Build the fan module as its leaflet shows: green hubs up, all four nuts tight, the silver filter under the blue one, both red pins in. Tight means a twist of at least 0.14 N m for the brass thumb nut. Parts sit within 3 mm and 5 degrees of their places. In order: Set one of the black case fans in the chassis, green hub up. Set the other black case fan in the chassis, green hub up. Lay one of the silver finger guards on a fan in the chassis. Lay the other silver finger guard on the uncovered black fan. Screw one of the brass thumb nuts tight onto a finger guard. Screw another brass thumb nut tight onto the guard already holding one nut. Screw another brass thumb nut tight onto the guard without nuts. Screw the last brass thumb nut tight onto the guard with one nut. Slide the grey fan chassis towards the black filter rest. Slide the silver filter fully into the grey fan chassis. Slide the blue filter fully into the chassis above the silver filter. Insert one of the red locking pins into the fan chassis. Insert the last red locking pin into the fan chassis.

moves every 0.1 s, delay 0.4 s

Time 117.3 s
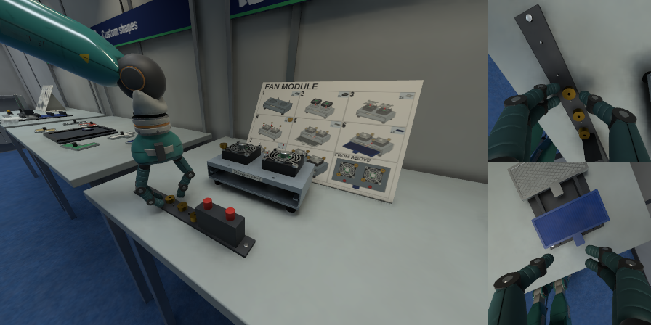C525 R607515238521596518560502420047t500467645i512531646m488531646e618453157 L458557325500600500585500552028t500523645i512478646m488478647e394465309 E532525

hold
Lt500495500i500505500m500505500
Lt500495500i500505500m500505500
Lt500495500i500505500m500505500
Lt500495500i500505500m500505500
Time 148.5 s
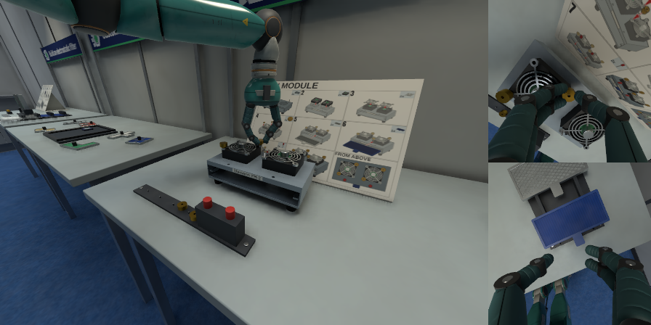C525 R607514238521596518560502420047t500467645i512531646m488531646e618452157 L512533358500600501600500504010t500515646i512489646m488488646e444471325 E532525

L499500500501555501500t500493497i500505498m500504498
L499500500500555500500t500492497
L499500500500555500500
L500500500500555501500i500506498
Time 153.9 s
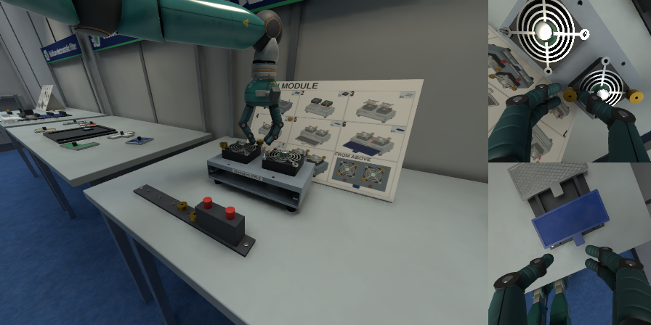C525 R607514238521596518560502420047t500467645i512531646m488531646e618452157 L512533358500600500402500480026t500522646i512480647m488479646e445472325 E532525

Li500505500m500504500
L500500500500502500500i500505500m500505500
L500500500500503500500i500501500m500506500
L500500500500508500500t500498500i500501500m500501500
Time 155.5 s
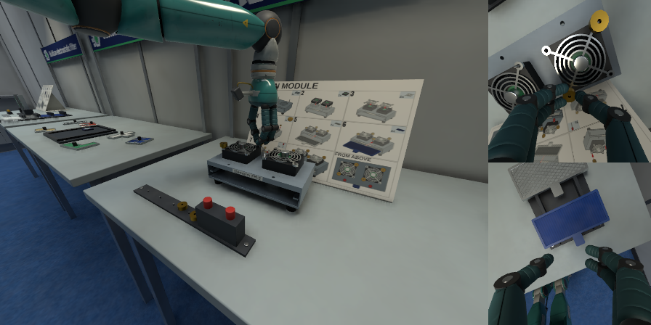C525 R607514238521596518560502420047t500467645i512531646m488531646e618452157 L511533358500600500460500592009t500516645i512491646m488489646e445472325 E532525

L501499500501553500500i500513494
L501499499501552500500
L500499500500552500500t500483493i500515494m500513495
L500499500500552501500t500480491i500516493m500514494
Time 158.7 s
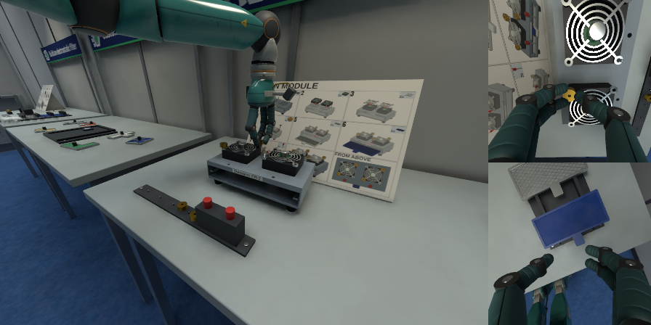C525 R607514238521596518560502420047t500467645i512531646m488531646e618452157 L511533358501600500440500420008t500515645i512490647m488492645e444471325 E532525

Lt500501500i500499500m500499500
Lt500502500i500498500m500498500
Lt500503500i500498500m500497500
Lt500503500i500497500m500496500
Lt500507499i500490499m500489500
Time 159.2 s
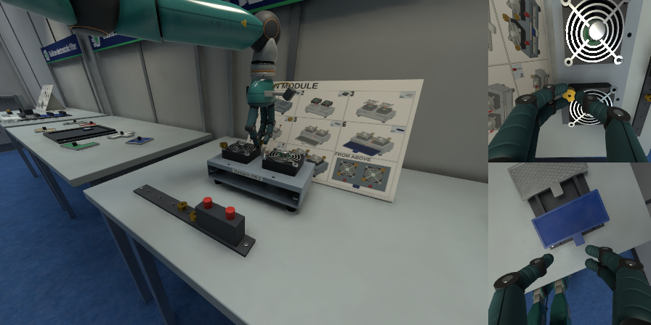C525 R607514238521596518560502420047t500467645i512531646m488531646e618452157 L511533358501600500440500420009t500516645i512489647m488491646e444471325 E532525

Lt500505500m500488501
Lt500502500i500493500m500492501
hold
hold
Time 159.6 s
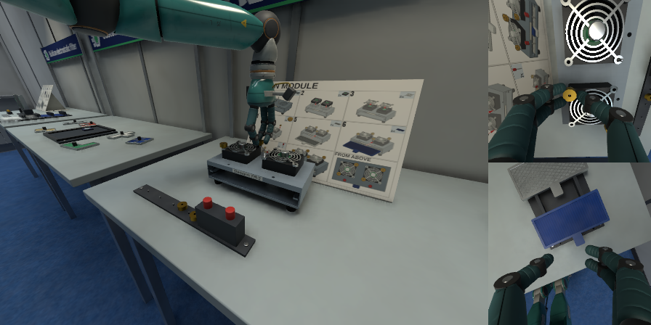C525 R607514238521596518560502420047t500467645i512531646m488531646e618452157 L511533358501600500439500421016t500520646i512486647m488487646e444471325 E532525

L500499500
hold
L499492499
L497483497i500501500
L489481490502499499500
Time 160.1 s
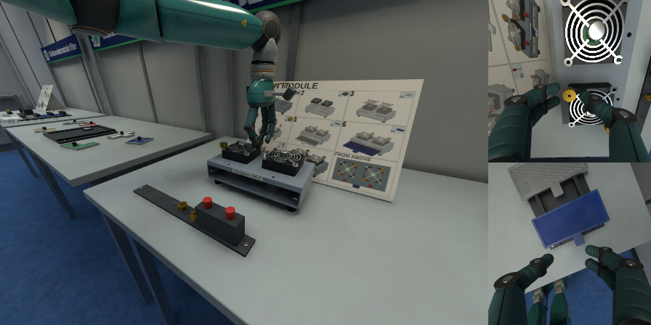C525 R607514238521596518560502420047t500467645i512531646m488531646e618452157 L511533358501600500439500421028t500523645i512478647m488478647e444471325 E532525

L478487480505497498500
L470495474509495495500
L468501471511494493500
L467506469511492493500
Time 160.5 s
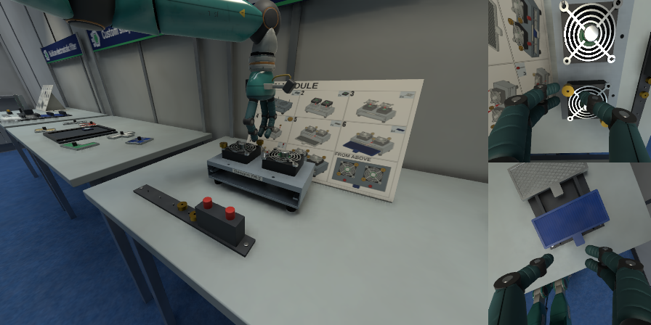C525 R607514238521596518560502420047t500467645i512531646m488531646e618452157 L510528357501600500439501421028t500523645i512478647m488478647e443470325 E532525

L466510467509491493500
L466514467504491496500
L466517468498491499500
L468519471492491501500
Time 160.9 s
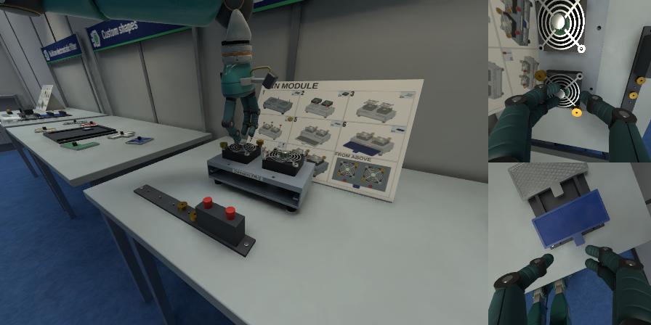C525 R607514238521596518560502420047t500467645i512531646m488531646e618452157 L498527346508599515447517417028t500523645i512478647m488478647e423466323 E532525

L470520474488491504500
L472522476487493506500
L473526476487494506500
L478526481490496504500
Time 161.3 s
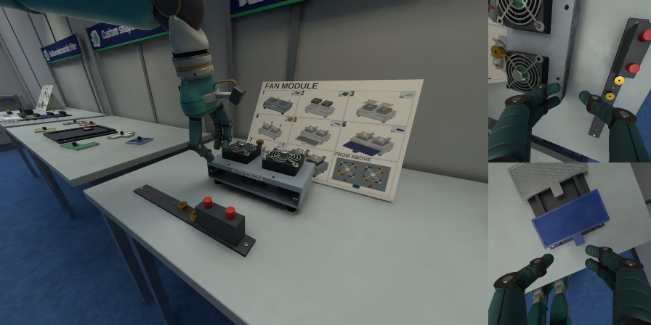C525 R607514238521596518560502420047t500467645i512531646m488531646e618452157 L481535330509598518462521410028t500523645i512478647m488478647e402464315 E532525

L485524488495498502500e495503497
L492517493
L498507498
hold
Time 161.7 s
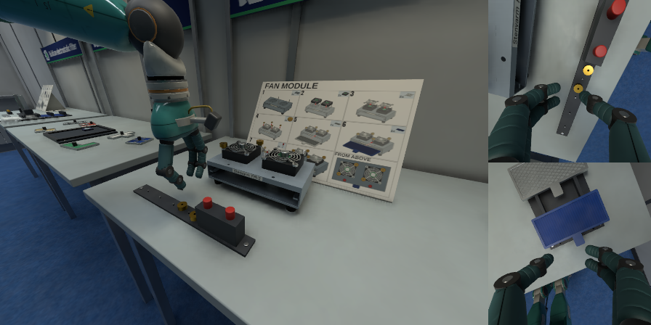C525 R607514238521596518560502420047t500467645i512531646m488531646e618452157 L470544321501600503469503405028t500523645i512478647m488478647e398465312 E532525

L500500500
hold
hold
L500505501500497500500
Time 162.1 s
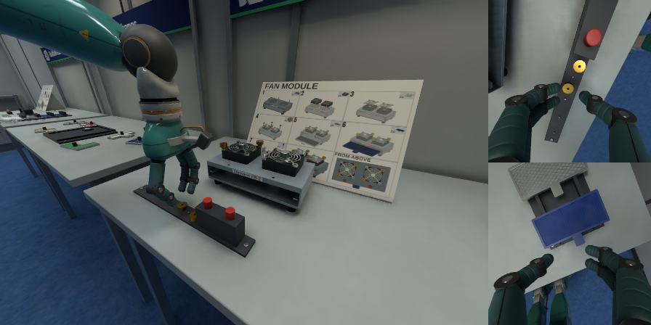C525 R607515238521596518560502420047t500467645i512531646m488531646e618452157 L467550318500600500470500405028t500523645i512478647m488478647e397467312 E532525

L500510502500495500500
L499513501500495500500
L499513500
L500511500500499500500
L500509500
L500506500
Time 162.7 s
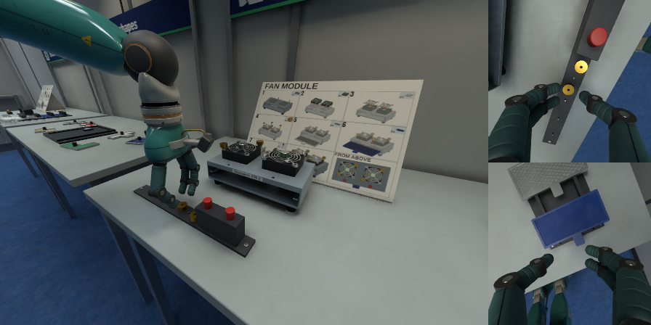C525 R607515238521596518560502420047t500467645i512531646m488531646e618452157 L467552318500600500474500404028t500523645i512478647m488478647e397468312 E532525

hold
hold
hold
Lt500495500i500505500m500505500
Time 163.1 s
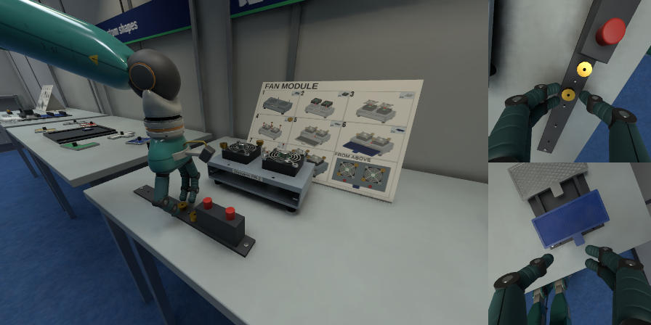C525 R607515238521596518560502420047t500467645i512531646m488531646e618452157 L467557318500600500477500403028t500523645i512478647m488478647e398471312 E532525

hold
Lt500495500i500505500m500505500
Lt500495500i500505500m500505500
Lt500495500i500505500m500505500
Lt500495500i500505500m500505500
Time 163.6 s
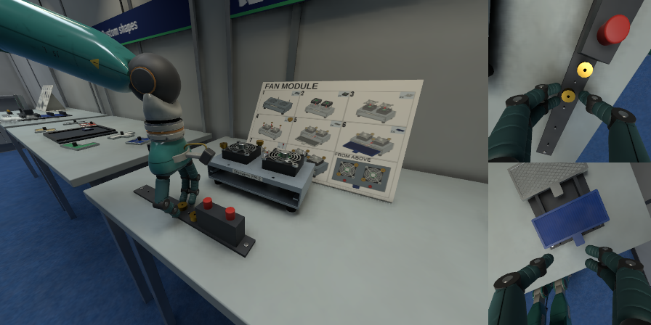C525 R607515238521596518560502420047t500467645i512531646m488531646e618452157 L467557318500600500476500403024t500521645i512480647m488480647e398471312 E532525

Lt500501500i500506500m500506500
Lt500497499i500503499m500503499
Lt500493497i500505498m500505498
Lt500487495i500506497m500506497
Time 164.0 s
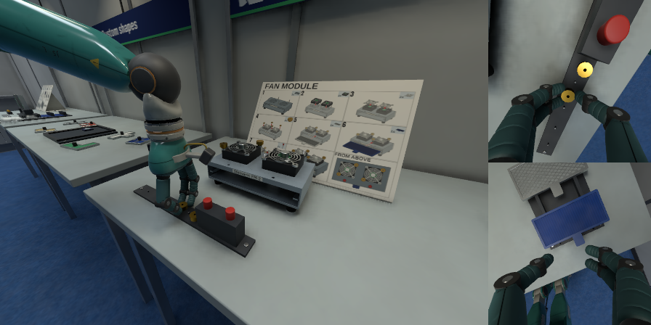C525 R607515238521596518560502420047t500467645i512531646m488531646e618452157 L467557318500600500476500403013t500515646i512486647m488485647e398471312 E532525

L500498500
L500493500t500488496i500508497m500508497
L502488501500499500500i500509496
L504485501500498500500t500490496m500509496
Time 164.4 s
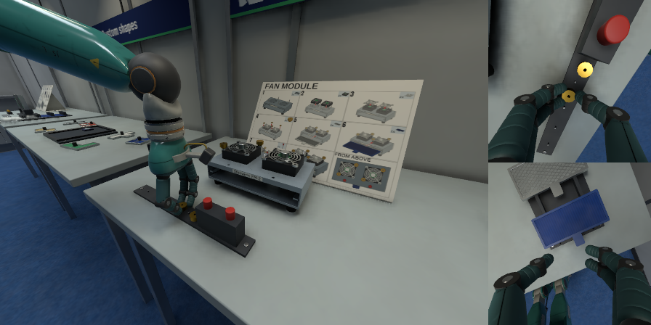C525 R607515238521596518560502420047t500467645i512531646m488531646e618452157 L467557318500600500476500403011t500515645i512488647m488487647e398471312 E532525

L507482502501488499500
L510480504502472498500
L513482505502460497500
L514484505503455496500
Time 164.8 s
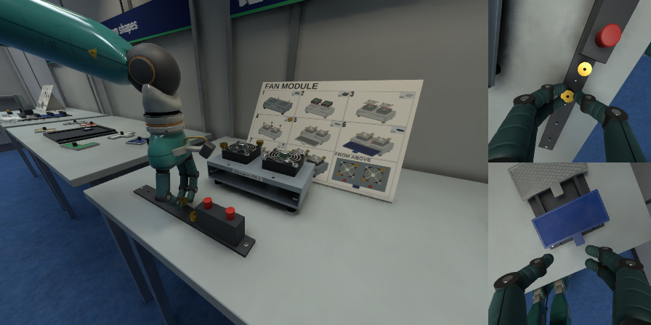C525 R607515238521596518560502420047t500467645i512531646m488531646e618452157 L468554319500600500478500403009t500513645i512487647m488487647e398469312 E532525

L513486505503453495500e505497503
L513487505502452493500e506497503
L513489504501452493500e505499503
L512490504501452493500
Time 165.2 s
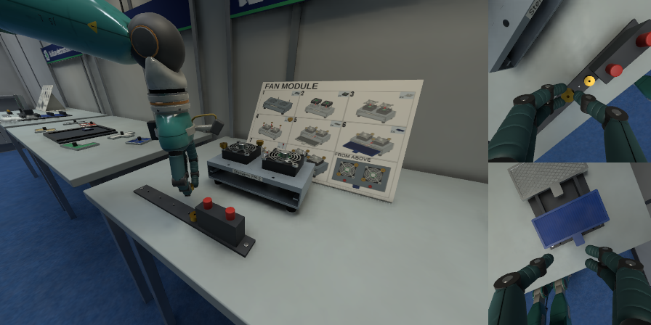C525 R607515238521596518560502420047t500467645i512531646m488531646e618452157 L473545321503600505531504405009t500514645i512488646m488487646e399468313 E532525

L512490504501452492500
L512492504499452492500
L512492504498452491500
L511492505498452491500
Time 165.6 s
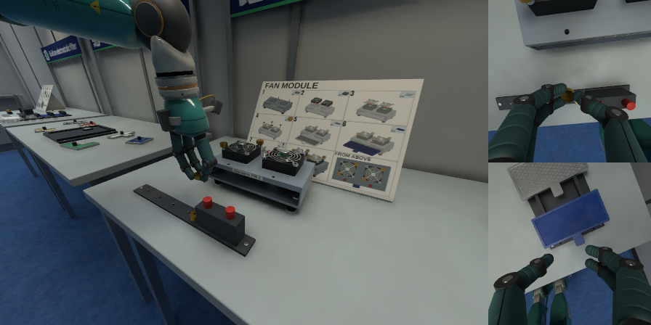C525 R607514238521596518560502420047t500467645i512531646m488531646e618452157 L478540323506599510581501442009t500514645i512488646m488487646e401467314 E532525

L511492505497452492500e510502505
L512492505496452492500e511501506
L513493504496452492500e512503506
L513493504495452492500
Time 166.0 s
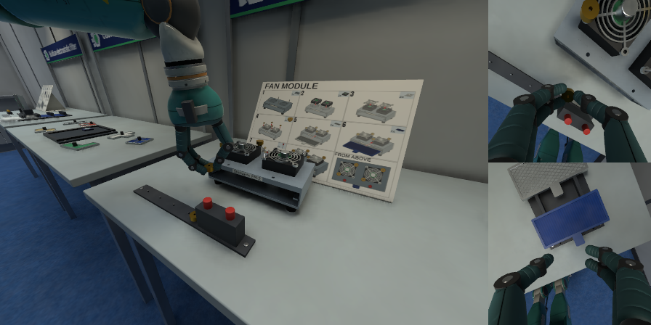C525 R607515238521596518560502420047t500467645i512531646m488531646e618452157 L484536325509598515597488519009t500514645i512488646m488487646e404469316 E532525

L512492505494451493500
L513493505494451494500
L514494506494452495500
L514494506493452495500
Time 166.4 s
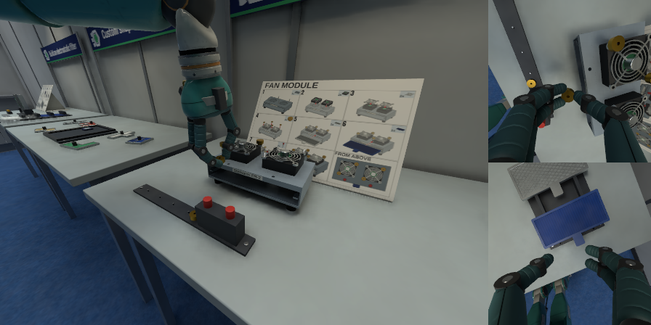C525 R607514238521596518560502420047t500467645i512531646m488531646e618452157 L489533327509598516566482573009t500514645i512488646m488487646e408469318 E532525

L514494506493452496500e518502505
L515494506494453497500e520501505
L517494507494452498500e522502506
L518495507493452499500
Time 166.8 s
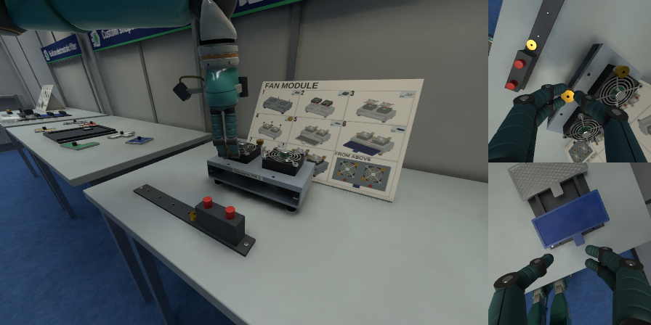C525 R607514238521596518560502420047t500467645i512531646m488531646e618452157 L494530329507599513498488599009t500514645i512488646m488487646e415472321 E532525

L519495508494454500500
L521496509496456500500
L520501507497466501500
L517507506498483501500
